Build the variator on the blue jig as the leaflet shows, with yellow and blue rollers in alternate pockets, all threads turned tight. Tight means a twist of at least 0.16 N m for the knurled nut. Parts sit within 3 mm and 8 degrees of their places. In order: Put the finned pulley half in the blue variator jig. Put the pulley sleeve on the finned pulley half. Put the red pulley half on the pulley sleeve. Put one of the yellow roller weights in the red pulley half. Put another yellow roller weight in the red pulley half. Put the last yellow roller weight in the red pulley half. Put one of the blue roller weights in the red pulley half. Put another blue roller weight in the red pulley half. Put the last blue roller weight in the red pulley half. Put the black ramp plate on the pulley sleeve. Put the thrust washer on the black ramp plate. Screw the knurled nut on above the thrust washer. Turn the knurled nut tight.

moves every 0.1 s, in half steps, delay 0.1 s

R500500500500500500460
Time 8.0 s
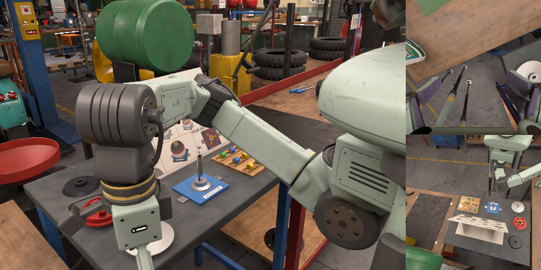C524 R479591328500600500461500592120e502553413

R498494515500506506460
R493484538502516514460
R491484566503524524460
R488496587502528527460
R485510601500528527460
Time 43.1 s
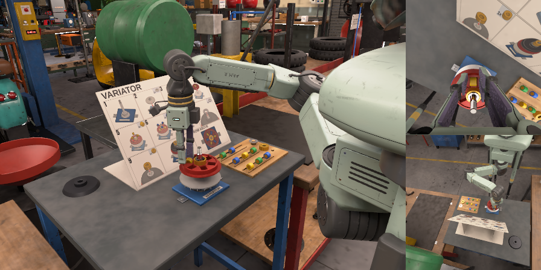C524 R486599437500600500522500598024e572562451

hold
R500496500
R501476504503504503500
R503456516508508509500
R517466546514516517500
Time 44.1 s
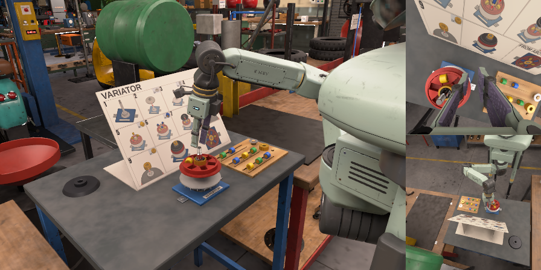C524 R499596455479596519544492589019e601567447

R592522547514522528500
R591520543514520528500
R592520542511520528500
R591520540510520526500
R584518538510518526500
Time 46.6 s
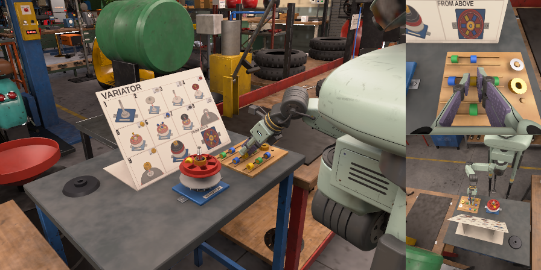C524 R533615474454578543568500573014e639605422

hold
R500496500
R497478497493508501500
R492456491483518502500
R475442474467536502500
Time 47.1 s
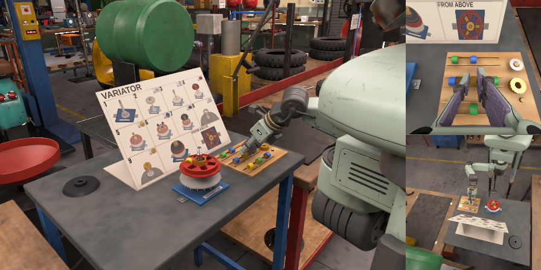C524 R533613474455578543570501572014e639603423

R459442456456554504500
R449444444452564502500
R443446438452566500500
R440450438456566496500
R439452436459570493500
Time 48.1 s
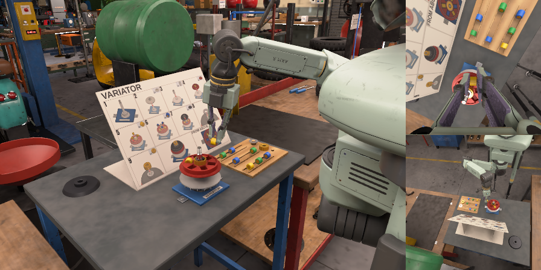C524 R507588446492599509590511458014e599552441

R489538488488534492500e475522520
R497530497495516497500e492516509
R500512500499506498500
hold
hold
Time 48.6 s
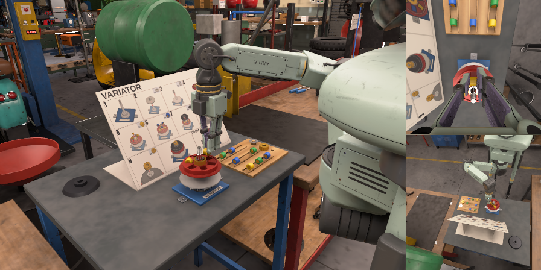C524 R504594442500600500574500433014e592553444

R501510502
R503520500
R503524500
R501524502
R500516500
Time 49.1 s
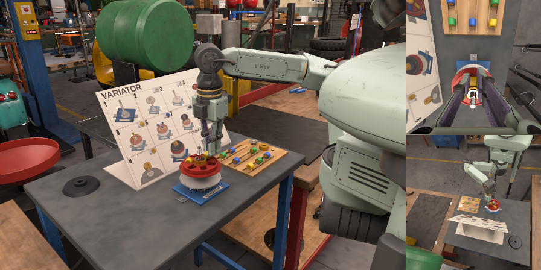C524 R504597443500600500574500433014e593555445

hold
hold
hold
R500500500500500500510
R500500500500500500505
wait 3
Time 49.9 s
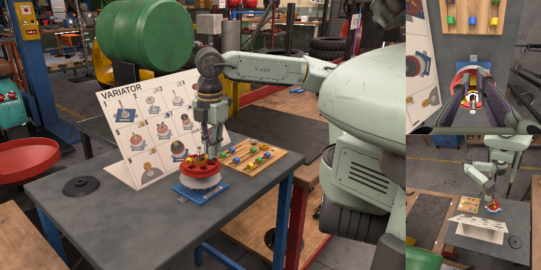C524 R504599443500600500574500433015e593555445

hold
R500490500501494502500
R504470502504484502500
R515464505510464502500
R535474509517440501500
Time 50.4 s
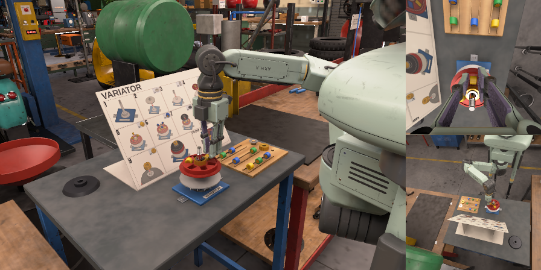C524 R505595443499600502579502439019e594555444

R553492515521422500500e552540499
R563506517523416499500e570540489
R568516520526414496500e585528473
R572518519527416492500e595510454
R571522518529420488500e591524455
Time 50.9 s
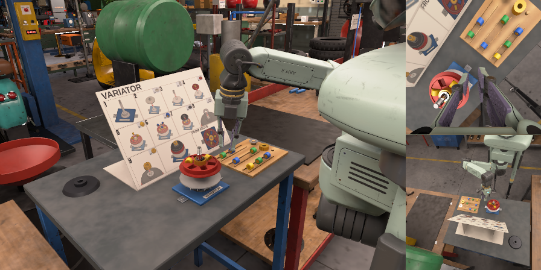C524 R520595447492598520600507507019e614562439

R570526519529418485500e588534452
R557528517528424483500e579530450
R540530513525436483500e557528461
R524524506518456487500
hold
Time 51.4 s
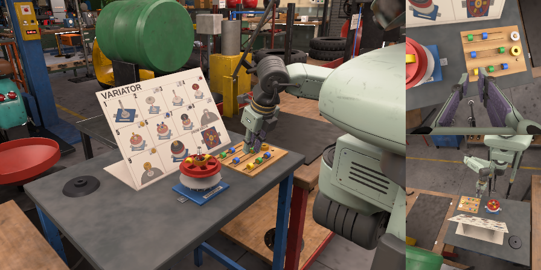C524 R534601451486592536577487563019e630569429

R503502500502496499500
hold
hold
R502514506487498498510
R506530510473498497500
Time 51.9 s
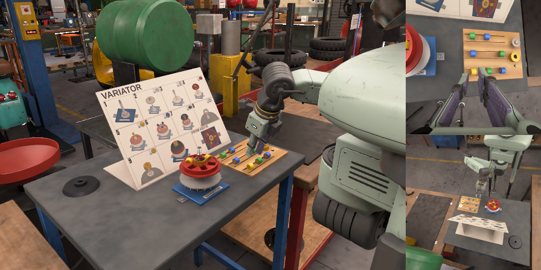C524 R535604451485593535570485570021e631572428

R508544515465498496500
R509548513465496496500
R505544509476498497500
R503538503
R500522500
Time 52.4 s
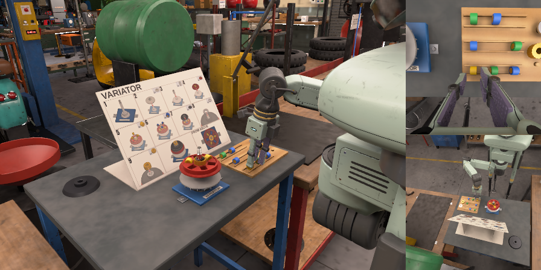C524 R537614454487598512568500573029e630579431

R500508500500500500500
hold
hold
R500500500500500500471
hold
hold
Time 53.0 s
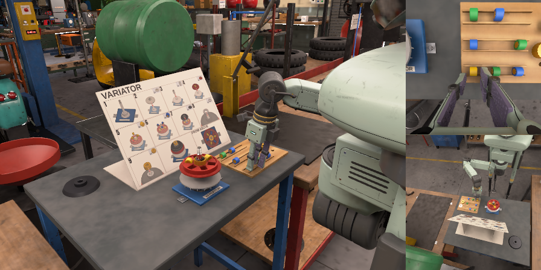C524 R537616454487599512568500573029e630580431

hold
hold
hold
hold
hold
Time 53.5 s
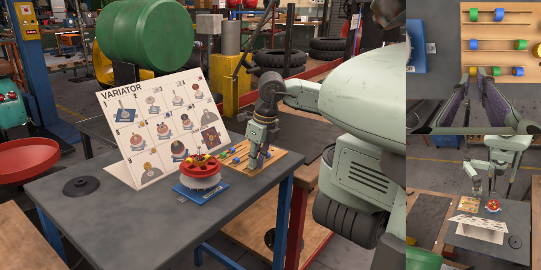C524 R537616454487599512568500573014e630580431

R500496500
R497476497500502500500
R491454489497508500500
R474442470495514497500
R455440452493520495500
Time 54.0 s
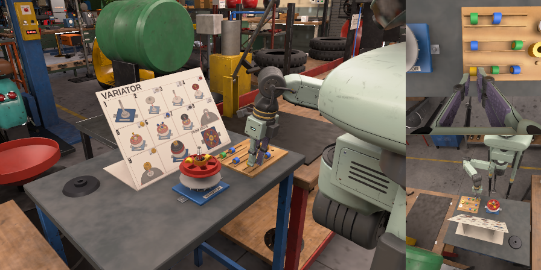C524 R536610452488599511571501570014e627574433

R442442439492522497500
R440450438492522497500
R436452436492524497500
R433454439493522498500
R432454443493522498500e420442512
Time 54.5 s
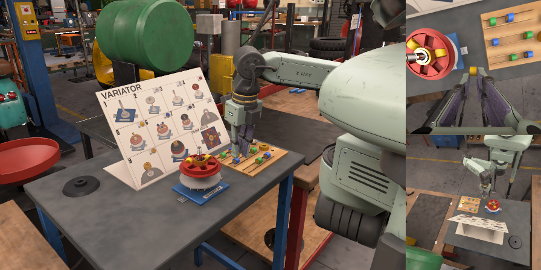C524 R520596437494600507584502554014e610554437

R430458447493522495500e408468525
R424470452492526494500e394488534
R423488461492528494500e397498531
R451520477495522497500e439504519
R481540490497512500500
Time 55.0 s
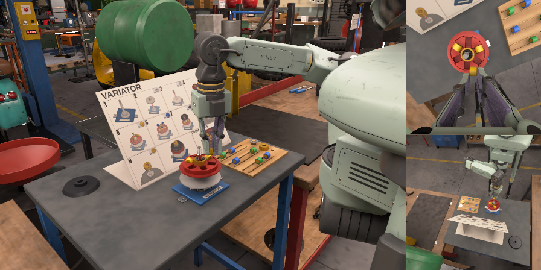C524 R501588424500600501594500534014e586549444

R497534500
R500514500500502500500
R500502500
hold
hold
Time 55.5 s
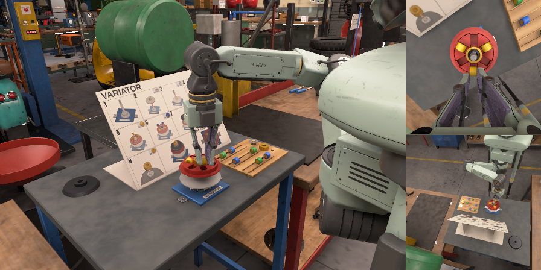C524 R500594424500600500595500530014e586550444

R501510502
R501520502500498500500
R501526502
R500524500
R500514500
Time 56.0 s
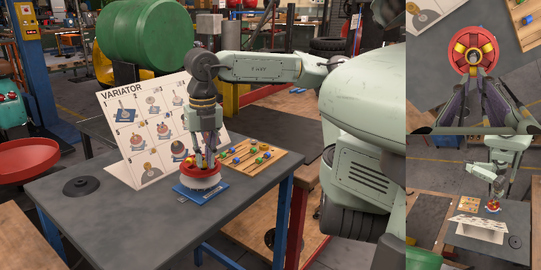C524 R500598424500600500595500531014e587552445

hold
hold
hold
R500500500500500500510
R500500500500500500505
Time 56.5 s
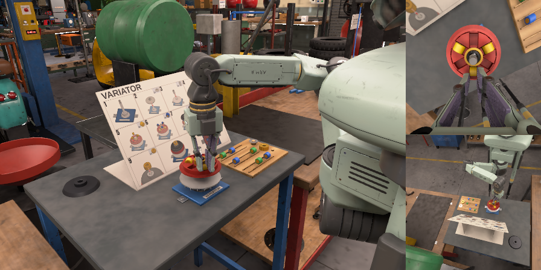C524 R500599424500600500595500531015e587552445

hold
hold
R503486500501498502500
R507462505505496506500
R527458516511490512500
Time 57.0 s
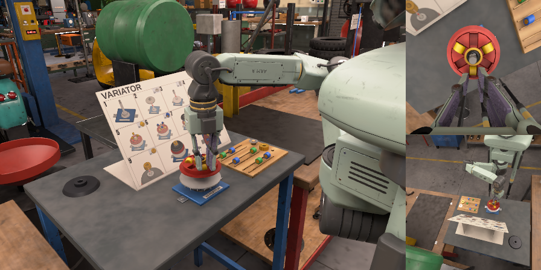C524 R501596425498600502595501532019e588551445

R558480537519482518500
R571504560524476521500e611566491
R561516579526476520500
R543522592526478517500
R534522597526480517500
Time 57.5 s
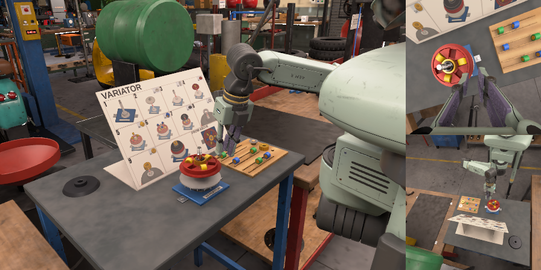C524 R514595439480596518587508549019e609563442

R530522601527480516500
R524522604527480516500
R521520604527482513500
R520520605529482515500
R518520596527484513500
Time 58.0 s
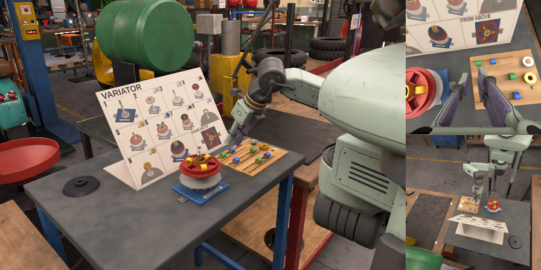C524 R522601468461584537574505567019e628588435

R517518586525486510500
R511512562519492507500
R504506529
hold
hold
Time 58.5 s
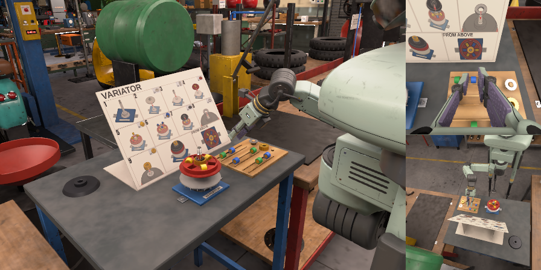C524 R525603481454577544569500572019e631597432

hold
R500500500
R498504501500498500510
R492524507
R488544513500498500500
R489552512
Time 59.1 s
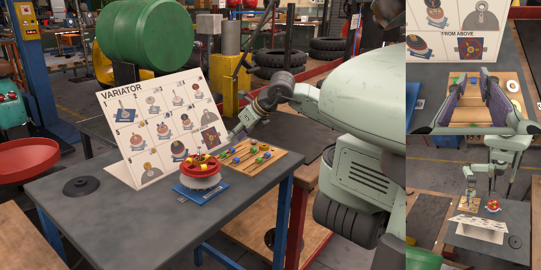C524 R524608483453577544568500573029e631600432

R494548505
R498528501
hold
R502500499
hold
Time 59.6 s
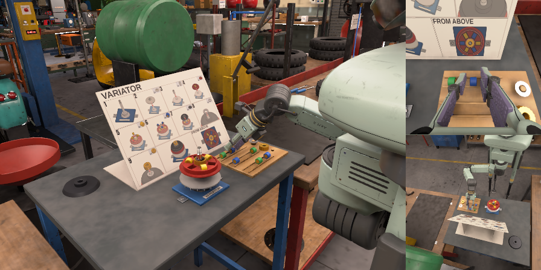C524 R523615483453577544568500573029e631604431

R500500500500500500471
hold
hold
hold
hold
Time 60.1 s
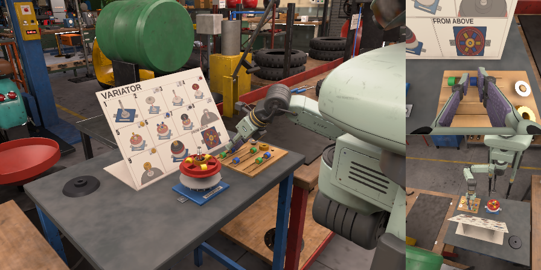C524 R523615483453577544568500573015e631604431

hold
hold
hold
R500496500
R499476498496502498500
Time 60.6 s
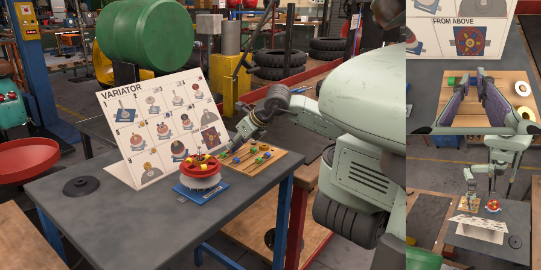C524 R523614483453577544568500573014e631603431

R495454491489506496500
R480438475479512492500
R466434455473516487500
R454440442470520484500
R448448434471520482500
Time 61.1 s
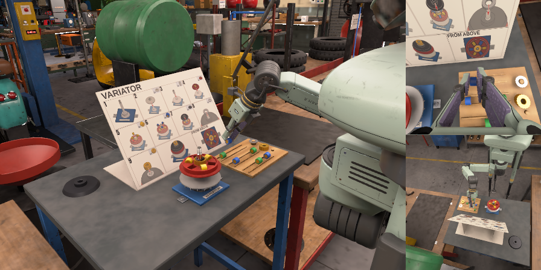C524 R517600475465588533577507564014e619584441

R444456430473520484500
R443460428474520485500
R443464425474520483500
R443468425474522480500
R444478427473524478500
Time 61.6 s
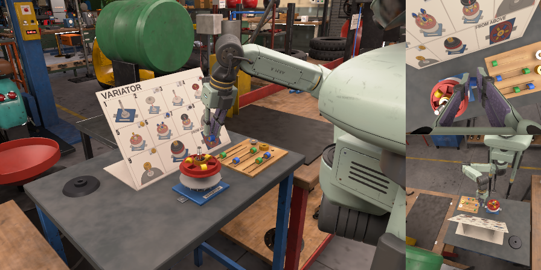C524 R502589456484597516588507546014e596563447

R444492427470526475500e393458508
R462520451477520480500
R482540479487514488500
R495532494
hold
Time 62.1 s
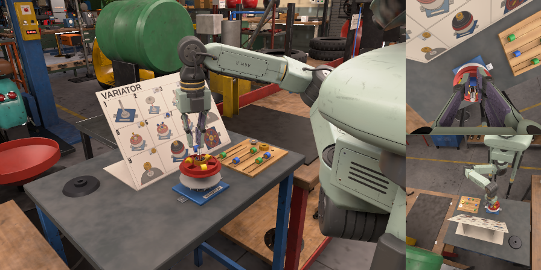C524 R493594445500600500595500531014e579559449

R500500500500500500500
R501500502
R501502502
R501512502
R501520502
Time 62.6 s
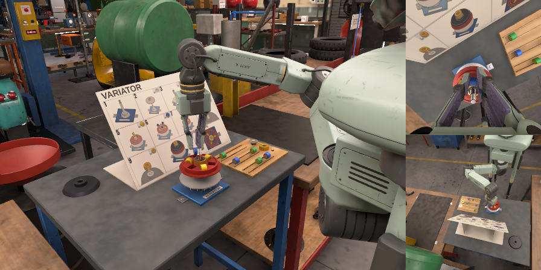C524 R493595445500600500595500531014e580559450

R501526502
R502524499
R502516499
R500506500
hold
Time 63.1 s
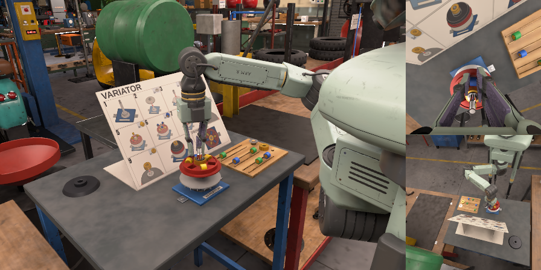C524 R494599445500600500595500531014e581561450

hold
R500502500500500500510
R500502500500500500505
hold
hold
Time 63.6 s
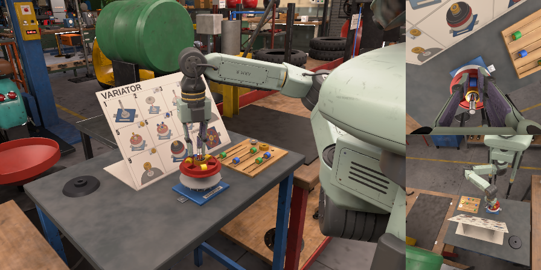C524 R494599445500600500595500531019e581561450

R501486502503496503500
R504460505507492508500
R523450514517484517500
R556466531531470526500
R582494545539464530500e637558481
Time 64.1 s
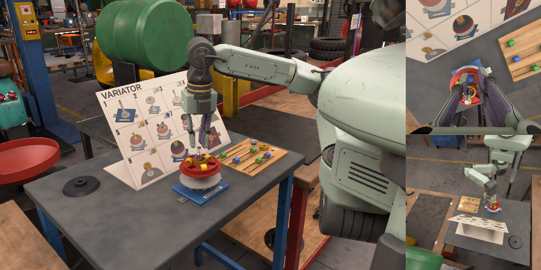C524 R499592448488599512590506543019e591561448

R592516550538466528500
R587530548535472522500
R587538548537474521500
R577540542534476518500
R561544534532478515500
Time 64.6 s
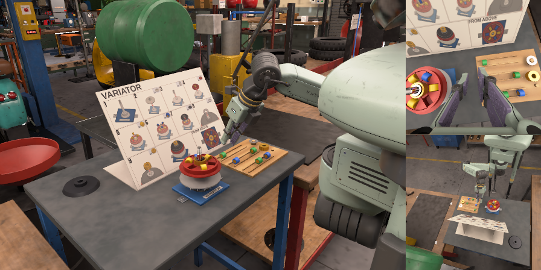C524 R522599461461584537574505567019e627587436

R537534521525484510500
R515516508
hold
hold
R495524507499500498510
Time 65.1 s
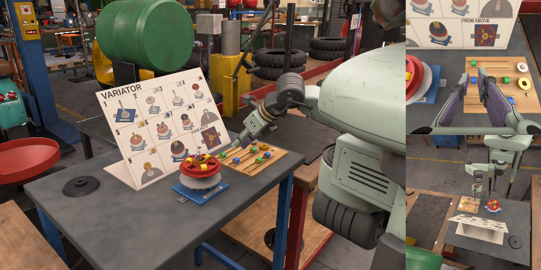C524 R527603463455578543569500573019e634598429

R489548512500498500500
R489556509
R495546504
R498528501
hold
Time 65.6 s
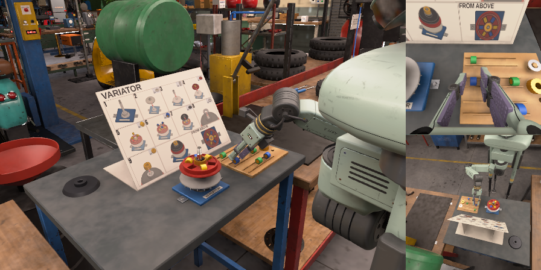C524 R525615465454578543568500573029e634605427

hold
hold
R500500500500500500471
hold
hold
hold
